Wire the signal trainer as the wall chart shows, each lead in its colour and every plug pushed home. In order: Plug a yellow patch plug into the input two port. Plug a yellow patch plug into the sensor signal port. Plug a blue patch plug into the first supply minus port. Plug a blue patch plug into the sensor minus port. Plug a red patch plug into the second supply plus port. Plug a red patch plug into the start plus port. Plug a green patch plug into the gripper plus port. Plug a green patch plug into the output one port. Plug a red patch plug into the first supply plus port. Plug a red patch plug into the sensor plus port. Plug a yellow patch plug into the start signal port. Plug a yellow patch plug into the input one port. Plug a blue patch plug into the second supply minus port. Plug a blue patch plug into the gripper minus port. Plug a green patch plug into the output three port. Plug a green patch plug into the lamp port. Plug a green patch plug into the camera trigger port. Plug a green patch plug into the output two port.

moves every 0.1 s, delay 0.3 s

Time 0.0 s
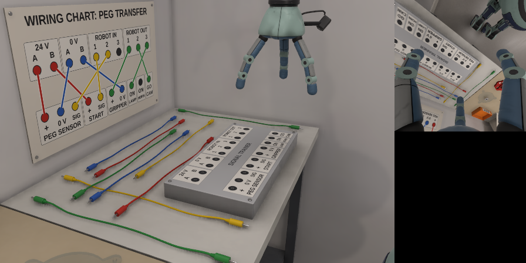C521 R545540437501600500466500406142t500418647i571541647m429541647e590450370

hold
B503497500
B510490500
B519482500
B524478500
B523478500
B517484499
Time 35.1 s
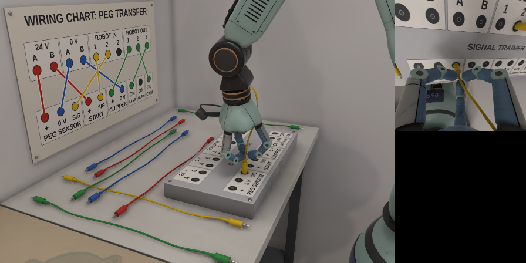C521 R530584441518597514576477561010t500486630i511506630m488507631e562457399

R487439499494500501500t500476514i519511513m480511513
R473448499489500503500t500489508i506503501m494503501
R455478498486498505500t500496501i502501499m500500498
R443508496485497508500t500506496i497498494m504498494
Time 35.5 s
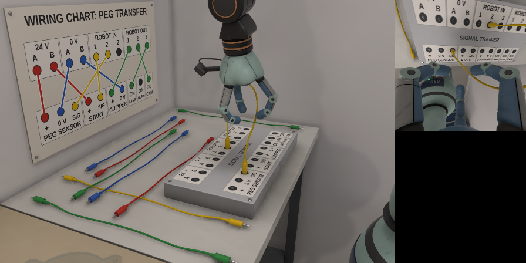C521 R528554441516598511576481562059t500464640i532519642m466520643e578451388

R440526496485497509500t500510490i497498494m504498494
R441533496486496511500t500513491i491495493m508495493
R442536496487495513500t500508493i490494495m510494495
R442536496487496513500t500504497i490495497m509495497
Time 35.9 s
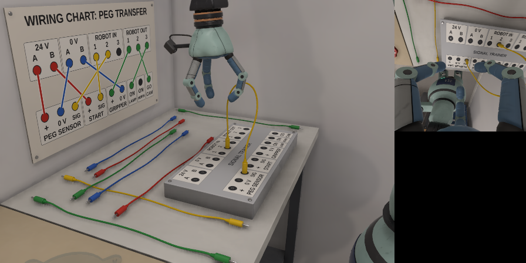C521 R508551439507599493575499566058t500462641i532518639m468518639e570454394

R443536495488496514500t500502499i495497499
R442537495489495515500t500503500i495497500m505497500
R442537495490495516500t500505500i496497500m504497500
R443538495491495516500t500502500i500500499m500500499
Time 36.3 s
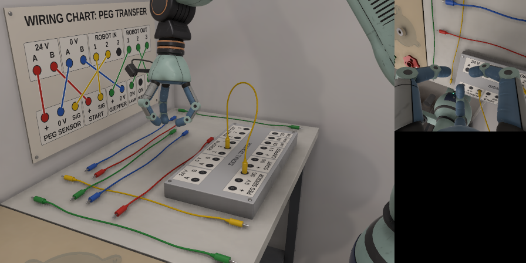C521 R480568436490595471567528569034t500473633i521512632m479512633e548467409

R447539494492495515500t500506497i495497496m505497496
R452540494493496514500t500504500i499499500m501499500
R464537493495498510500t500503498i494497497m506497497
R476533492t500508496i488493493m512493493
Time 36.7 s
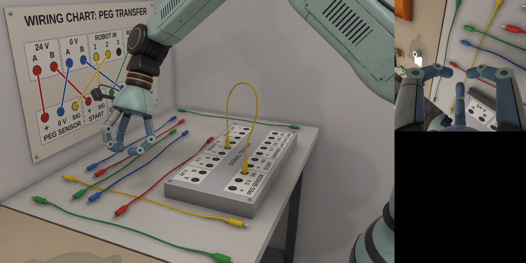C521 R454583433474586457553550569026t500477632i518510631m482510631e533485419

R487525493t500501500i498499500m502499500
R494518496t500505498i495497498m505497498
R498511497t500496503i508505505m492505505
R499505498i506504504
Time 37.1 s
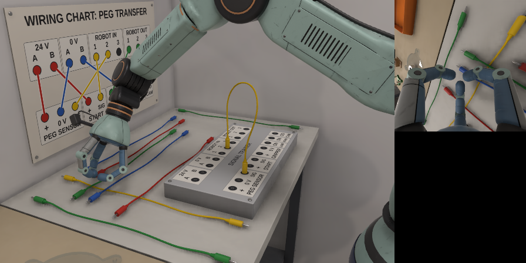C521 R443595430468582452547557567009t500484629i510505627m490505627e525496421

Rt500496503
R500501500
hold
Rm500500501
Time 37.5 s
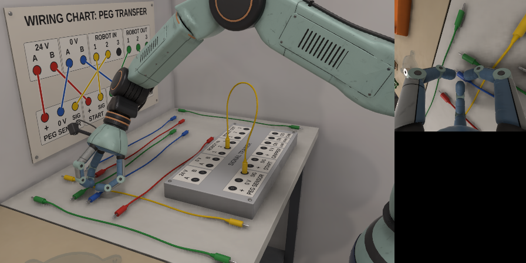C521 R442599429468582452547558567019t500482632i515509631m485509631e523499421

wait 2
R503504499501500500500
R506508497501501500500
R505509497
R502509499
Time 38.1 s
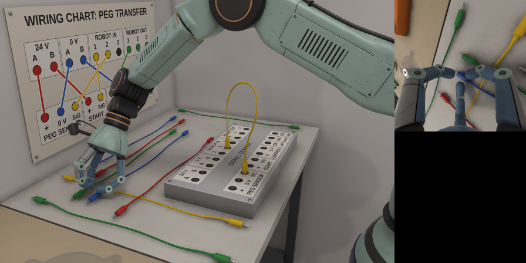C521 R442599429467582453547558567022t500481633i516509632m484510633e523499421

R500508500
R500506500
R500505500
hold
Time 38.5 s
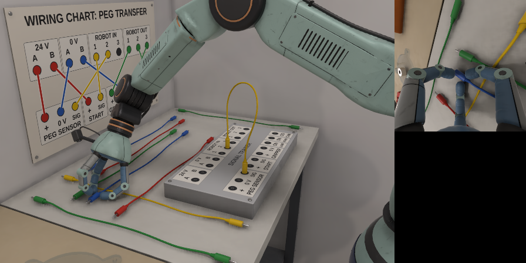C521 R444603428467582453547557567022t500481633i516509632m484509633e523499421

Rt500505500i496499501m504500501
hold
Rt500505500i495499501m505500501
Rt500505500i495498500m505500500
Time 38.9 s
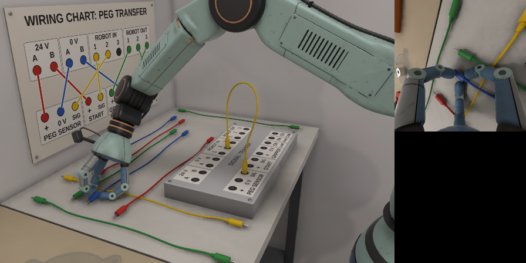C521 R444604428467582454547557567020t500481633i516508632m484507632e523500422

Rt500501499i497500498m502501499
Rt500502498i495498496m504500497
R499502499t500502498
R499497499i496499498
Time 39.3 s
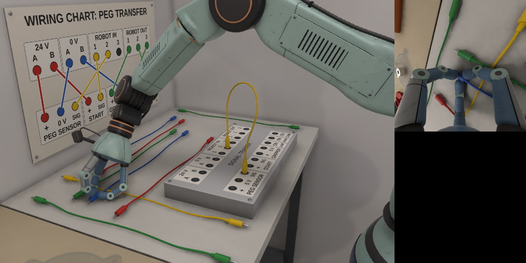C521 R444604428467582454547557567012t500486633i512506633m487506633e523500422

R500490501i496499498m505499497
R503483504t500502499i495498497
R505479505i494498496m506498496
R504476505t500502499i493498496m507498496
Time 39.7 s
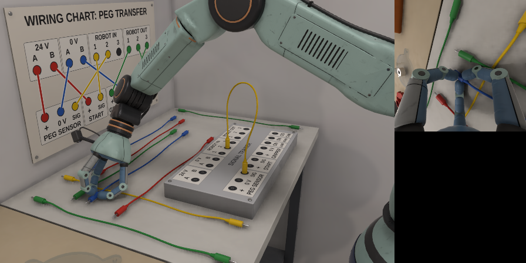C521 R444603428467582453547557567010t500487631i512505632m487506632e523499421

R503482504t500502499m508497495
R501492502t500502499i492498495m509497494
Rt500502499i491497495m510496494
Rt500502499i490497494m510496493
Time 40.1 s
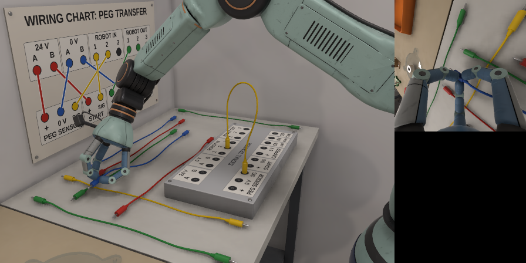C521 R445593430467582454547557567009t500489630i512505632m487506632e526494421

Rt500502499i490497493m511496492
hold
Ri489498493
R500494500501500499500t500501500i490498493
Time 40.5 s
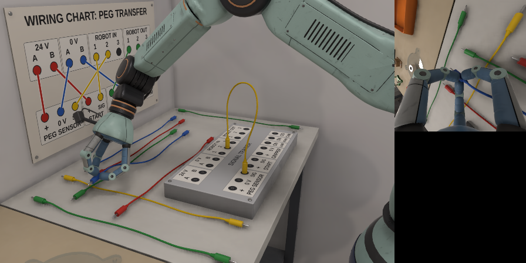C521 R445593430467582453547557567008t500490629i512504632m487505632e527493421

R500484500504501497500i490499494m511497493
R507476501510502492500t500500501m510497493
R518471503517503486500
R528474505523504482500
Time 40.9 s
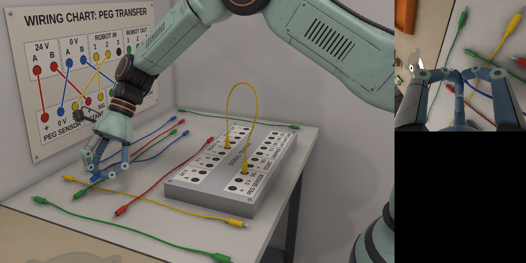C521 R445591430468583455548556568008t500490629i512504632m487505632e527493420

R536482508525504480500i490500494
R541491510525504479500
R542496511526505479500
R543499511526505479500m510498493
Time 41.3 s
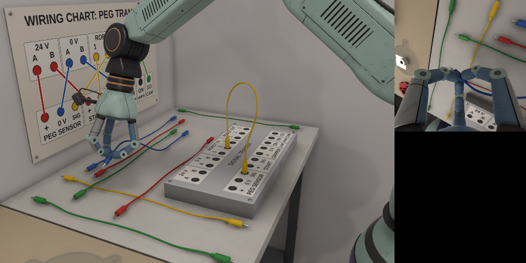C521 R458580434489598485561518577008t500490630i512504632m487505632e534478409

R544501511526504479500
R544501511526504479500
R543502511527505479500
R544503512524504481500
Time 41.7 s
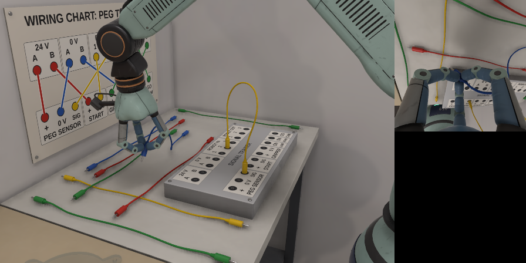C521 R475579439515597518565477572008t500490630i511505632m488505632e536474403

R544504512519503485500
R542507513513502489500
R536509512t500499500
R525510509
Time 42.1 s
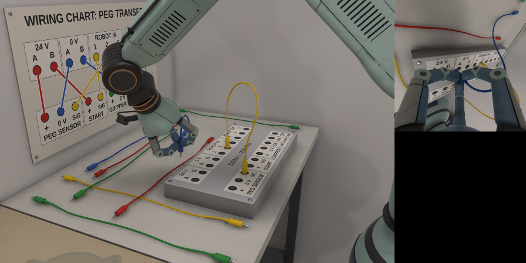C521 R494579446541578548557437553007t500490630i511505631m488505632e534475399

R513511505
R506510503t500500501
R503506502t500502499i493498495m508498495
R501503501
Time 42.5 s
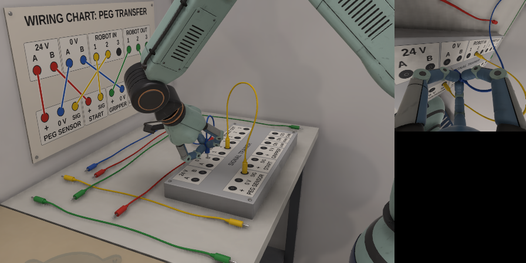C521 R508582450546571554553429547008t500489630i511505631m488505632e535474400

R500501500
Ri492498495
hold
hold
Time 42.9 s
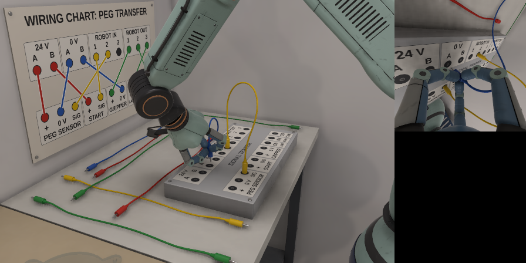C521 R509585451546570554553429547008t500490630i512504632m488505632e534475401

Rm508497495
hold
hold
R500501500501500503500i491499495
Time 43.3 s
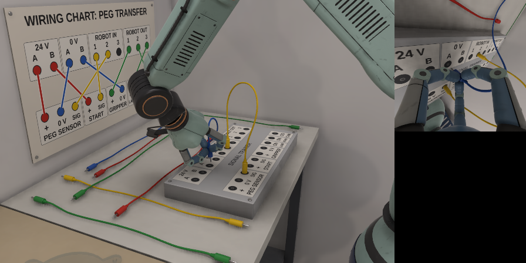C521 R509585451546570554553429547008t500490629i512504632m488505632e534475401

R500502499502500507500
R501502499502500508500
R501502500502500508500m509498494
R500503500
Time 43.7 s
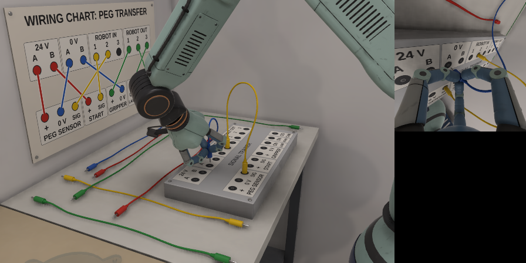C521 R509585451544571555555431546008t500490629i512504632m487505632e534475400

R500504500i491500495
R500505500
R500505500
R500505500500500501500
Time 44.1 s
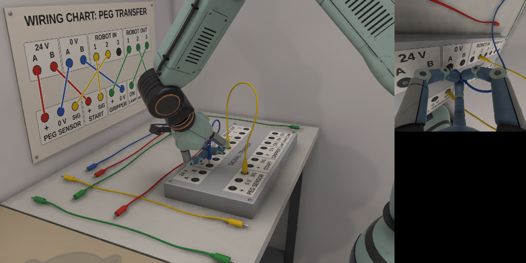C521 R509587451538574556561435544008t500490629i512504632m487505632e536473400

R500505500m509497494
R500504500t500500501
Rt500499501i490500494
hold
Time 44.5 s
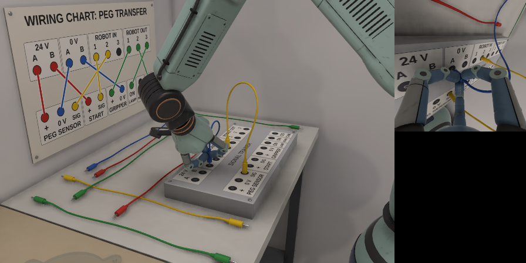C521 R509588451537574556562435544008t500491629i512504632m488506632e536473400

hold
R501500501493500503500i495500497m505498497
R501500502487500506500i500500501m501500500
R502499502485500508500t500499500i501501500m499501500
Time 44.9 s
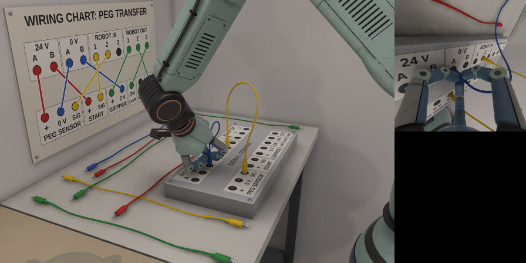C521 R509589451537574556562435544008t500490630i512504632m488506632e535474400

R502499502485500508500
R501499502485500508500
R501499502485500508500
R502500503485500508500
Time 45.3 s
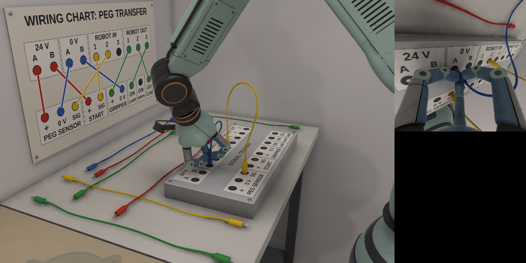C521 R509589451529587539568453556010t500489630i513504632m487506632e542469403

R502500503486500508500
R500499502491500505500
hold
R500500500t500501499
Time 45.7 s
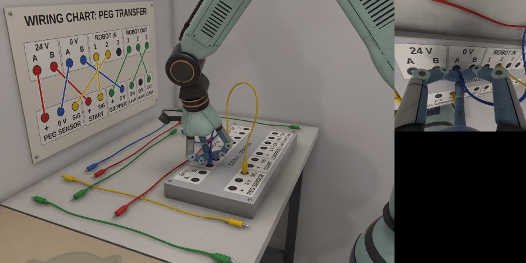C521 R510590451520596521572472564011t500489630i513505632m486506632e547467406

Rt500498502i496500501m500502501
Rt500502500i494499497m506498497
Rt500505498i491496494m510496494
hold
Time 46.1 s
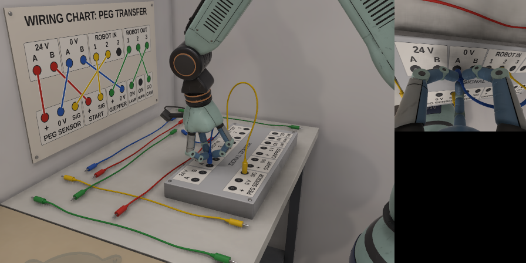C521 R510589451517597516572477565011t500488630i513505632m486506632e549466407

Rt500507496i492496494m510494493
R500502500t500508494i490495492m511493491
R500503499t500509494i489495492m512493491
R500505499t500510493i487493490m514492489
